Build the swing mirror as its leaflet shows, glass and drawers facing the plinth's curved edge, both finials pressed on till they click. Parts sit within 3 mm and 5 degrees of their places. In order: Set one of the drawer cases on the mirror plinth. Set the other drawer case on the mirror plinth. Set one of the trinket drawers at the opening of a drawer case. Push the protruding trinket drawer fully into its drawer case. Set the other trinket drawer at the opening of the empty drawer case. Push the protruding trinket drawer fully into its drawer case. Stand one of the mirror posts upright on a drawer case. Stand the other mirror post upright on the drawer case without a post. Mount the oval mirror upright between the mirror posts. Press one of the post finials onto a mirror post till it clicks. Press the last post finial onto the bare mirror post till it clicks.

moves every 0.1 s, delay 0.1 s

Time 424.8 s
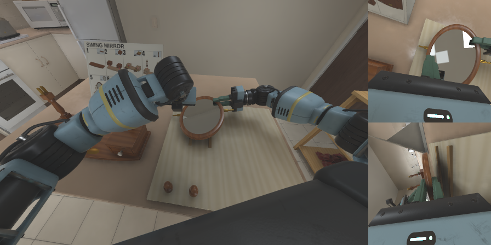C546 R536596375404526511526597497016e616565298 L495582350503581558600500495000e428563286

hold
R500498500498500502500
R500499500
R500499500499500502500
R500499500499500502500
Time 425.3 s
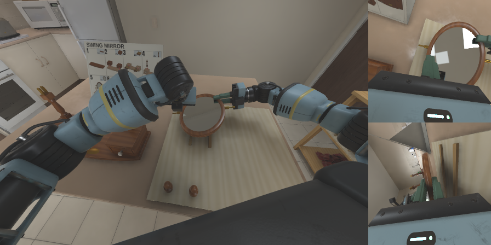C546 R536594375404525510525597496016e616564298 L495582350503581558600500495000e428564286

R499496499500500502500 L498497499500501500510
R494483494509499502500 L488482496501502500507
R489469488519498501500e512488493 L476466493501503499505
R486461486523497501500e513486491 L469459491501504499500
R486461486523496501500e510490493 L468461490501504499505
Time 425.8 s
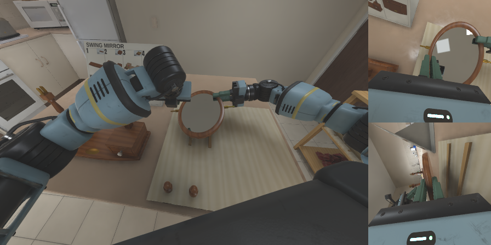C546 R534587372404524513525596511016e618562296 L489575349505581559600499492006e423561285

R487463486522496501500e508493494 L467464490501504499500
R487462486522497501500e507494494 L464466490501505499505
R486464486523497502500 L460470489501507499500
R486466486523496502500 L457477487502507499505
R486469486523496501500 L455482487502507498500
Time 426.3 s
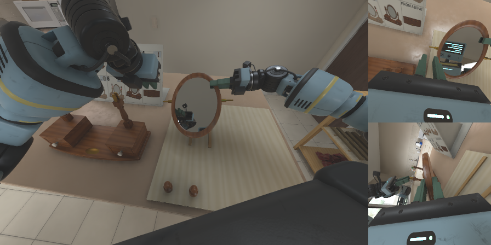C546 R526567365403518517525580554016e623557293 L470555343513579560598497482016e406554280

R487470487523497501500 L454486487502508498506
R487472486523497501500 L453491486503509498500
R486473486523497501500 L452494485503509498506
R486475486523497501500 L452496485503508498500e467513467
R485477486523497501500 L452498486503508498505
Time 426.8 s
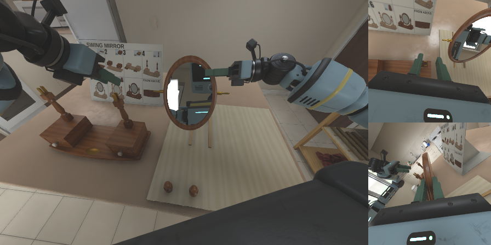C546 R518552358402512518522548585016e624556292 L445548335525575561594495467033e384557266

R484478486523497501500 L452500486503508498500
R480478486523496501500 L452499486504508498506
R472481489519497502500 L452499485504508499500
R464485493513498502500 L452500485504508499505
R455491497507498501500e473490524 L452500486504508498500
